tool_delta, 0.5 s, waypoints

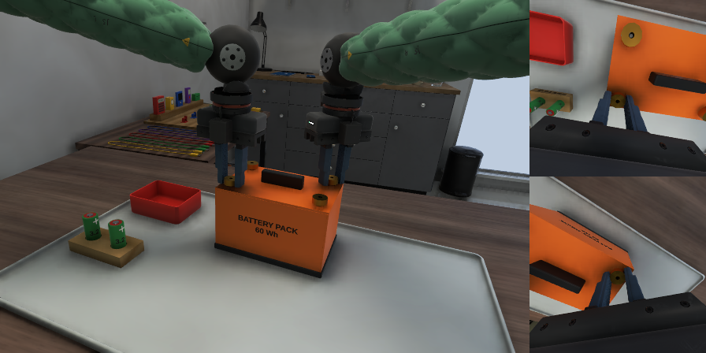R 138 238 591, 0 100 0, 93 0 37, 24. L -49 237 565, 0 100 1, 91 0 -42, 24. Camera 389, 2 38 92, 100 -5 0

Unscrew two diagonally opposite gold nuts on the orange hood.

R500500499500500371490 L499500500500500371490
